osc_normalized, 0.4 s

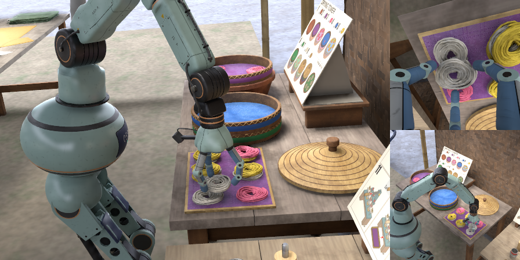R 366 -393 59, 1 -1 -100, 67 74 0, 73, tips 0 -45 146, 39 22 146, -38 22 146. Base. Camera 387 -1579 690, -5 92 -38, 100 2 -8

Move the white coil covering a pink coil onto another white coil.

[-0.154, -0.003, 0.005, 0.007, 0.000, 0.000, 0.19, 0.000, 0.011, -0.004, -0.006, -0.003, -0.003, 0.006, -0.002, -0.003, 0.000, 0.000, 0.000]
